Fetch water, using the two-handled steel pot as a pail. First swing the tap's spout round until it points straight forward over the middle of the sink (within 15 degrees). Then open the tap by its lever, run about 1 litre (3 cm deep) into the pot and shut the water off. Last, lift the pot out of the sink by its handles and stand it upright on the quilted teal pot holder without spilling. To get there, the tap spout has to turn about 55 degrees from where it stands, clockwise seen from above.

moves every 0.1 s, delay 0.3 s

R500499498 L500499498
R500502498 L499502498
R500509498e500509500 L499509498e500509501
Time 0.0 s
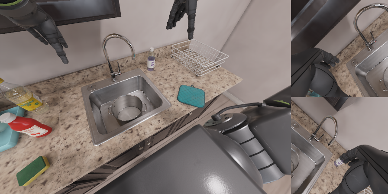C552 R527529336500600500451500587081t513490603i518589604m503590605r489590602l476588586e601506280 L441536317500600500549500413081t513510603i518411604m503410605r489410602l476412586e413489230

R499518498e500518501 L499519498e499518501
R499527498e500526501 L500527498e499526501
R499531498e501529501 L500531499e499529501
R500531498e501529501 L500531499e499529501
R500528498e500528500 L499529498e500528501
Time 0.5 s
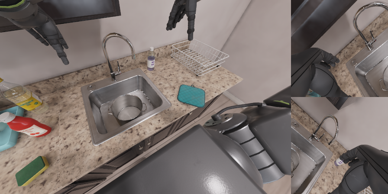C552 R527529336500600500451500587081t513490603i518589604m503590605r489590602l476588586e601506280 L441536317500600500549500413081t513510603i518411604m503410605r489410602l476412586e413489231

R500524498e499526500 L499525498e500527500
R499518498e497522499 L499518498e501525499
hold
L500503498
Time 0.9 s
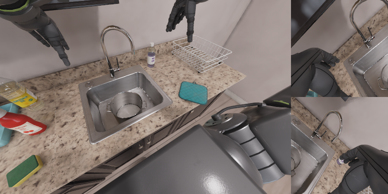C552 R527530336500600500451500587081t513490603i518589604m503590605r489590602l476588586e602507280 L441537317500600500549500413081t513510603i518411604m503410605r489410602l476412586e413489231

hold
hold
hold
hold
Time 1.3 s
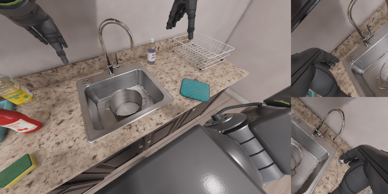C552 R527528336500600500451500587081t513490603i518589604m503590605r489590602l476588586e601506280 L441535317500600500549500413081t513510603i518411604m503410605r489410602l476412586e413489230

hold
R499499498500501501500
R498499498498503505500
R495498498494506511500
R491497499490509519500
R488495499485514527500e507511504
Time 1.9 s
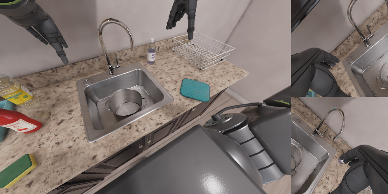C552 R527529336500600500451500587081t513490603i518589604m503590605r489590602l476588586e601506280 L441535317500600500549500413081t513510603i518411604m503410605r489410602l476412586e413489231

R485491500480518534500e509515504
R483486501474522541500e510518504
R482480504467525547500e512523507
R483474508459528553500e512526509
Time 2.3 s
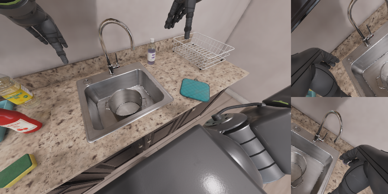C552 R524528336482598491459501591081t513490603i518589604m503590605r489590602l476588586e603508281 L441535317500600500549500413081t513510603i518411604m503410605r489410602l476412586e413489231

R486468514451529558500
R491462520442530561500
R498459529433529564500
R507459538424526566500
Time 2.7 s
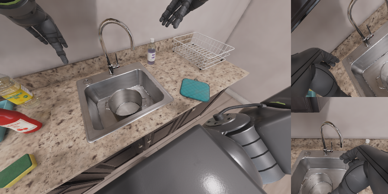C552 R517522337435571474480517596081t513490603i518589604m503590605r489590602l476588586e606515282 L441535317500600500549500413081t513510603i518411604m503410605r489410602l476412586e413489231

R515463547417522567500e506540519
R522472556410517569500e503542522
R526484564404511570500e500542523
R527499569400504571500e496541525
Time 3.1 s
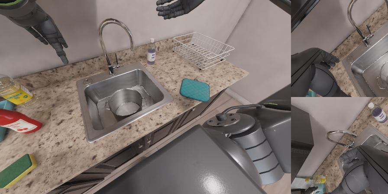C552 R514507345402492479479566572081t513490603i518589604m503590605r489590602l476588586e609526287 L441535317500600500549500413081t513510603i518411604m503410605r489410602l476412586e413489230

R524516571399498571500e492539527
R516531569398492571500e488538528
R506544564399488571500
R495554558401486571500
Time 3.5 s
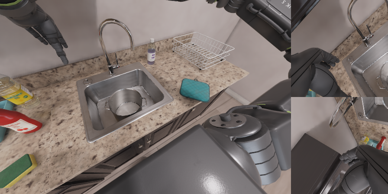C552 R523498367438433540427568501081t513490603i518589604m503590605r489590602l476588586e610538294 L441535317500600500549500413081t513510603i518411604m503410605r489410602l476412586e413489230

R484560549405485570500
R474562540408485568500
R465562531412486564500e474523528
R459560523417488560500e473518527
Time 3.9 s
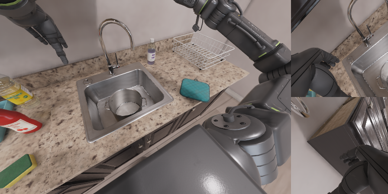C552 R528511390471478593411470465081t513490603i518589604m503590605r489590602l476588586e606550303 L441535317500600500549500413081t513510603i518411604m503410605r489410602l476412586e413489230

R455557515422491555500e473515525
R454552509428495550500e473513523
R456547504433497544500e474509521
R458541500440499538500e476507518
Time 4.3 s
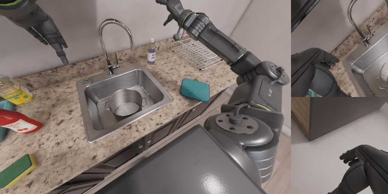C552 R519533402448540575463410522081t513490603i518589604m503590605r489590602l476588586e598558311 L441536317500600500549500413081t513510603i518411604m503410605r489410602l476412586e413489230

R463536497447501532500e478504516
R467531495454502525500e480503514
R472525494462503520500e483503511
R478520494470503515500e486502509
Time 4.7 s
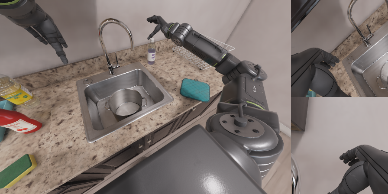C552 R504550404420548536502443582081t513490603i518589604m503590605r489590602l476588586e590561318 L441535317500600500549500413081t513510603i518411604m503410605r489410602l476412586e413489230

R484514494478502510500
R490508495487501506500
hold
hold
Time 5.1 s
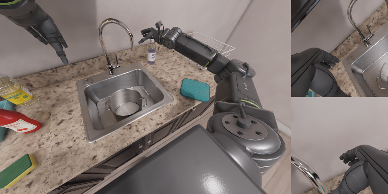C552 R494559402409537518514488598081t513490603i518589604m503590605r489590602l476588586e585562322 L441535317500600500549500413081t513510603i518411604m503410605r489410602l476412586e414489230

R499499498499500500500
hold
hold
R495501499t500501500i500499500m500499500r500499500l500499500 L499505500501501499500
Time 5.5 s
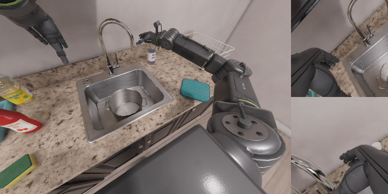C552 R491561401407534514515500599081t513490603i518589604m503590605r489590602l476588586e584562323 L441536317500600500549500413081t513510603i518411604m503410605r489410602l476412586e413489230

R489502499t500506501i500494501m500493500r500493500l500495503 L498513501501503498500
R480505500t500512501i500489501m500488500r500488500l500492504 L497525504501505497500
R473508501501501500500t500515501i500486501m500488500r500488500 L496537507501507496500
R468510502t500513500i500488500m500488500r500488500l501492503 L495550511502510494500e481520513
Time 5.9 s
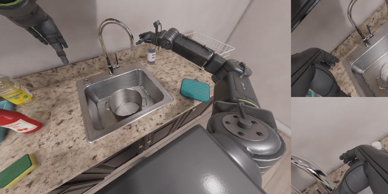C552 R491561401407534514515500599081t513490603i518589604m503590605r489590602l476587586e583562323 L441536317500600500549500413081t513510603i518411604m503410605r489410602l476412586e413489230

R466511502501500500500t500505500i500499500m500496500r500494500l501494502 L495558513503512493500
R468510498500498500500t500513500i500494500m500495500r500493500l500492502 L495563514503512492500
R472508491500496500500t500503500i500498500m500498500r500498500l500496501 L495565513503513492500
R478506479500493500500t500502500i500497500m500495500r500497500l500496500 L495567513503512492500e478534522
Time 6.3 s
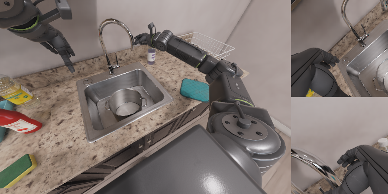C552 R484563402407534515516500599056t513505605i518573606m503575605r490575602l477579590e578565326 L440546319504600501543499410081t513510603i518411604m503410605r489410602l476412586e409493233

R482503468500490500500t500505499i500498500m500498500r500498500 L496567514503512492500e481536523
R484501460500488500500t501521496i500490499m500495499 L496567514502511493500e480543525
R484500456500486500500t500502500i500499500m500499500r500497500 L496567514502509494500e480550525
R481499455500485500500t500492501i500501500m500499500r500499500 L495567514502507495500
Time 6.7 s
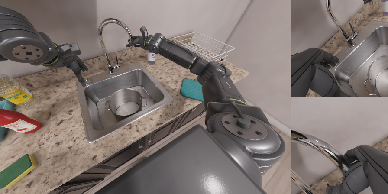C552 R475566400407534511512500599046t513512605i518570606m503571605r490570602l477571592e572568328 L439566324513599502530499405081t513510603i518411604m503410605r489410602l476412586e402502238

R478499456500484500500e502496500 L494567514502506496500
R476499458500484500500r500501500e498494502 L495567515502506496500e490553523
R474499459500484500500 L495566515502506497500e491557521
R471499461500484500500 L495562513502505497500
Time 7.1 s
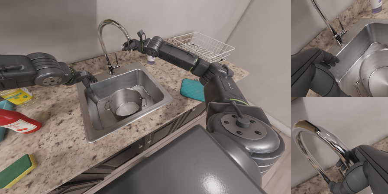C552 R469567387406534498498500600037t513518604i518567606m503568605r490567602l477570592e574568327 L438587330520598502519498402081t513510603i518411604m503410605r489410602l476412586e396516246

R467499463500484500500 L495555512502504497500
R465499466500484500500 L496542509
R465499470500485500500 L497530506501502499500
R471499476500488500500 L498517503
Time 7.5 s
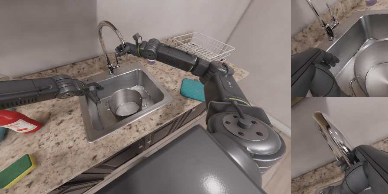C552 R461567374408534482481500598044t513511605i518568605m503568605r490568602l477570592e573566327 L437608335524597502512499401081t513510603i518411604m503410605r489410602l476412586e393533253

R479499482501491500500
R488499489 L500503499501500500500
hold
R498499497500499500500
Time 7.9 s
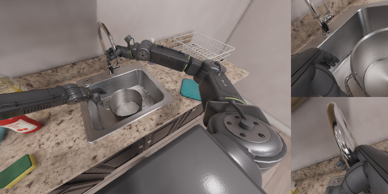C552 R451567365412534467465500594044t513511605i518568605m503568605r490568602l477570592e567566330 L436620337526597502509500400081t513510603i518411604m503410605r489410602l476412586e393542256

R499499498
hold
hold
hold
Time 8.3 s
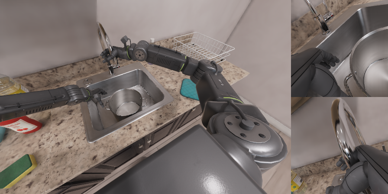C552 R448567362413534464461499592044t513511605i518568605m503568605r490568602l477570592e564567330 L436621338526597503509500400081t513510603i518411604m503410605r489410602l476412586e393543256

hold
R500499497 L500498497
hold
hold
R499499497
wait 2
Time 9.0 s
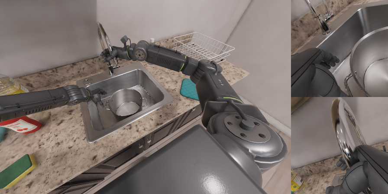C552 R448567362413534463461500592044t513511605i518568605m503568605r490568602l477570592e564567330 L436621337526597503509500400081t513510603i518411604m503410605r489410602l476412586e393543256

hold
R505497500 L501504499
R511495502 L503509499
R521492506500501500500 L505517500
R529489510500502500500 L506524500
R537486514 L507529500e507521510
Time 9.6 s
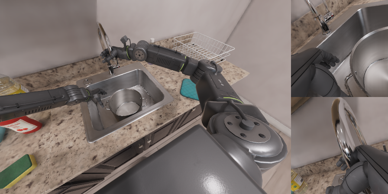C552 R448567362413534463461500592044t513511605i518568605m503568605r490568602l477570592e564567330 L436621337526597503509500400081t513510603i518411604m503410605r489410602l476412586e393543256

R541486517500502500500t500503500i500497500m500497500r500497500l500497500 L507531500e507521510
R540489521500503500500t500505500i500495500m500495500r500495500l500495500 L507530499e508523509
R536495527500505500500t500505500i500495500m500495500r500495500l500495500 L506528499e506523506
R528506536500508499500t500505500i500495500m500495500r500495500l500495500 L504522499500500499500e505521505
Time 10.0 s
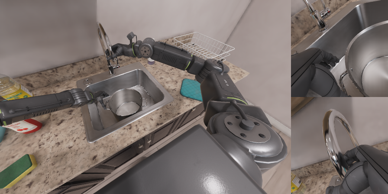C552 R456564365413534465462500593044t513511605i518568605m503568605r490568602l477570592e570565329 L438628338526597502509500400081t513510603i518411604m503410605r489410602l476412586e394548257

R521516544501510499500t500505499m500499500e499502500 L503516499t500498501i500502501m500503500r500503500l500502501
R515524550501513499500t501519495i500490498m500495499 Lt500492501i500508501m500508500r500508500l500506503
R511529553500514499500t500504499i500497499m500499500l500499500 L501504498t500499500i500512501m500512500r500512500l500508504
R504531554500515499500t501512497i500493498m500495499 L500502498i500512500m500512500r500512500
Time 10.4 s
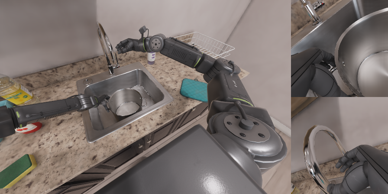C552 R468562374411534469467500594033t513516605i518562606m504562605r490562602l477564592e577563326 L440637338526597502509500400081t513510603i518411604m503410605r489410602l476412586e396555260

R495533551500516499500t499491502i500504501m500501501 L500501497i500504500m500512500r500512500l501506503
R483535546501517498500 Lt500496501i500499500m500504500r500505500l501506502
R472535541501517498500 L500500496t500474503i500507501m500501500
R465534536501517498500 Lt502456500i500519500m500504499
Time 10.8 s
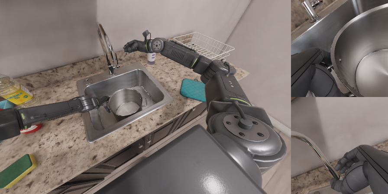C552 R472570391408535481480500598017t513527602i518555604m504559605r490560602l477562592e573566327 L440639338526596502509500400075t513510603i518422605m503422605r490422602l476420590e396557260

R463531532501516499500 Lt503448493i499529498m500509499
R469526525501513499500 Lt503454493i499531497m500508499
R477519519500510499500 Li499535496m500505499l499497499
R486511511 L500500500500499500500i499533498
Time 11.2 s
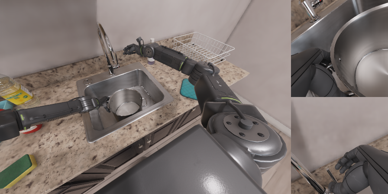C552 R465582406407537497497500600027t512520604i518559605m504560606r490560602l477562592e561569331 L440639337526596502509500400063t513500605i518421605m503428605r490427602l478428593e395557259

L500500500500497500500i499530499
L499500500500493500500
L499500500500489501500i499533497m500502500
L498500500500485501500i499535497
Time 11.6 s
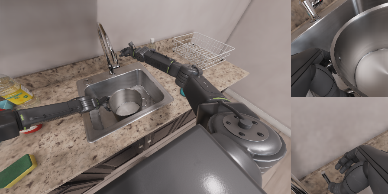C552 R457589414408538508509500600028t512519604i518559605m504560606r490560602l477562592e548573332 L440639337526596502510500400054t512495605i518422604m503434604r490427602l478429593e396557259

L498500499501483500500
L499500499501483500500
L500500499501482500500t510461493
L501501498500482500500t512461493i496532497
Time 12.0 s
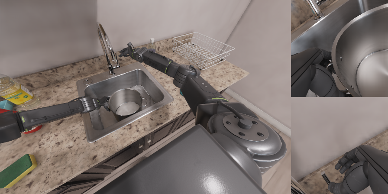C552 R457589414408538509510500599028t512519604i518559605m504560606r490560602l477562592e546573332 L440639337526597504519499402053t509494605i519422604m503434604r490427602l478429593e395559259

L501501499500482500500
L503501499500482500500t516464494i495531497e507508506
L504501499500483500500
L503501500500486500500t517464493i495530497
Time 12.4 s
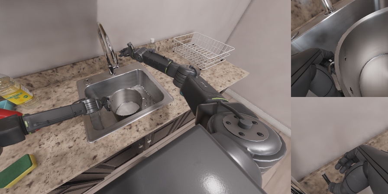C552 R457589414408538509510500599028t512519604i518559605m504560606r490560602l477562592e546573332 L440639337525596509536500407050t505492604i521423605m503436604r490427602l478428593e395563258

L503501500500489500500t513466493i497531497
Lt495518502i501491501m500499501r500507500l499505499
Lt492529505i501483503m500497501r500506500l500506500
Li502485502r500504500l500503499
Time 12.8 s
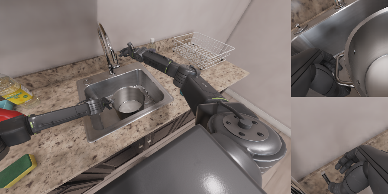C552 R457589414408538509510500599028t512519604i518559605m504560606r490560602l477562592e546573332 L440639337523596513551500414015t518468602i516444604m503436604r490427602l478428593e397565259

Ll500499499
Lt499503500
R500499498 L500498499t499496500i500504500m500504500r500504500l500502500
L499495498r500505500l500504500
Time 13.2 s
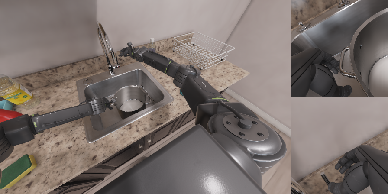C552 R457589414408538509510500599028t512519604i518559605m504560606r490560602l477562592e546573332 L441639337522596515556500417038t514485604i517435605m503434605r490433602l477433592e397566259

L497490497t500499500i500502500m500502500
L494482496501501500500t501487498i500506499m500503499
L493473496501503500500t500499500i500500501m500500501
L493464496502506501500t501489498i500506499m500503500
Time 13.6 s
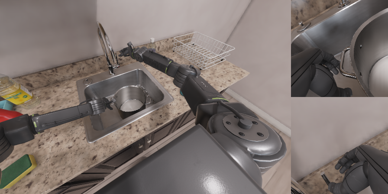C552 R457589414408538509510500599028t512519604i518559605m504560606r490560602l477562592e546573332 L441639337522596515556500417036t512485604i518437605m503436605r490436602l477434592e397566259

L496458498503510502500t500505501i500499500m500501500e489472492
L503457501504514503500
L511460505505518504500
L520467510505520505500
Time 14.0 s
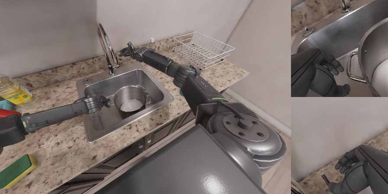C552 R457589414408538509510500599028t512519604i518559605m504560606r490560602l477562592e546573332 L439631336522596515554501416027t513478604i518440605m503438605r490438602l477436592e394562257

L527475513506522505500
L532482516506523505500e513490515
L535487517507523505500e515493517
Re497498501 L536491518507523505500e518493519
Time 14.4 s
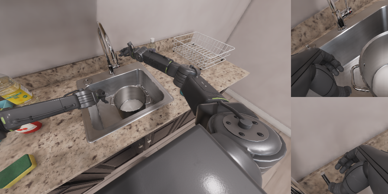C552 R457589414408538509510500599028t512519604i518559605m504560606r490560602l477562592e546573332 L441619338521596516539507408031t513483604i518439605m503439605r490438602l477436592e392553256

L538494518507523504500
L538495519507523504500
L538497519507523505500
L539500519507523505500
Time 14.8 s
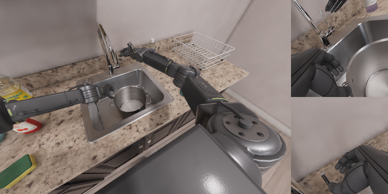C552 R457590414408538509510500599028t512519604i518559605m504560606r490560602l477562592e546573332 L451615343519597517514515402032t513483605i518439605m503439605r490438602l477436592e397551260

L540503520507523505500e532497524
L542505521507523504500e537496525
L542507521507523505500e543493526
L542508521507523505500e549492526
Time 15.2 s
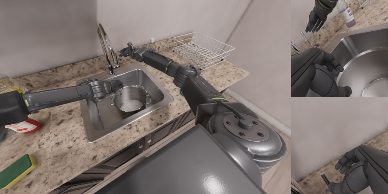C552 R457589414408538509510500599028t512519604i518559605m504560606r490560602l477562592e546573332 L464613350519596519488522403032t513483605i518439605m503439605r490438602l477436592e404549267

L541508520507523505500e557488526
L538508519507521504500e563485523
L533505518507518503500e563486518
L525502514506514503500e553492513
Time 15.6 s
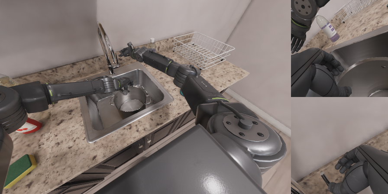C552 R457589414408538509510500599028t512519604i518559605m504560606r490560602l477562592e546573332 L477616357519596521462527411032t513483605i518439605m503439605r490438602l477436592e417547275

L518500508504510502500e537498508
L510500503
hold
hold
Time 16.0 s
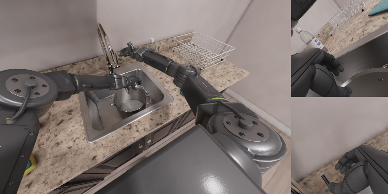C552 R457589414408538509510500599028t512519604i518559605m504560606r490560602l477562592e546572332 L488618363520595523443530424032t513483605i518439605m503439605r490438602l477436592e435543281

hold
hold
hold
hold
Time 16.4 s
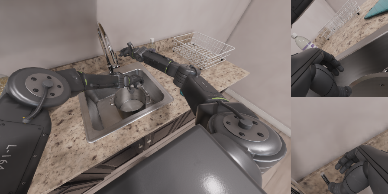C552 R456589414408538509510500599028t512519604i518559605m504560606r490560602l477562592e546572332 L491618364520595524439531427032t513483605i518439605m503439605r490438602l477436592e440543282

L499499497
hold
L499499497
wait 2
L500503498
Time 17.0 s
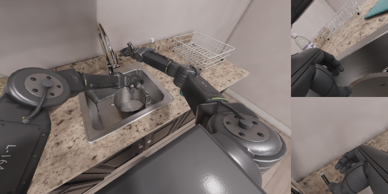C552 R457589414408538509510500599028t512519604i518559605m504560606r490560602l477562592e546572332 L491618364520595524439531427032t513483605i518439605m503439605r490438602l477436592e439543282

L501507499
L502514499
L503520500500501501500e506522502
L503524501
L503524501
